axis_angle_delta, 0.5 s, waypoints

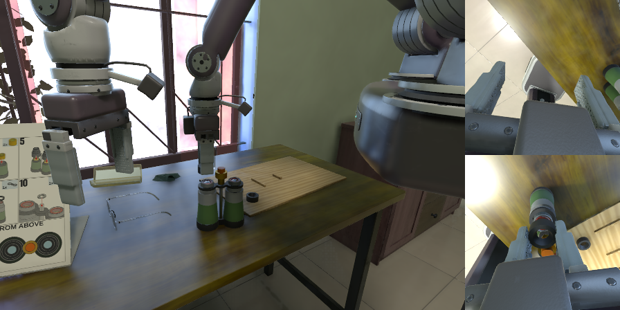R 448 8 159, -1 -1 -100, 65 -76 0, 34. L 460 260 221, -1 -1 -100, 23 -97 1, 94. Base. Camera 133 481 382, 44 -84 -33, -88 -47 3

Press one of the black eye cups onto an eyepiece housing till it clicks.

right position: 0.0 0.2 -1.0; rotation: 0.81 -0.28 0.51 1.0; gripper: 2.4
left position: 0.6 3.3 0.4; rotation: 0.28 -0.04 0.96 1.4
base: 0.0 0.0 0.0
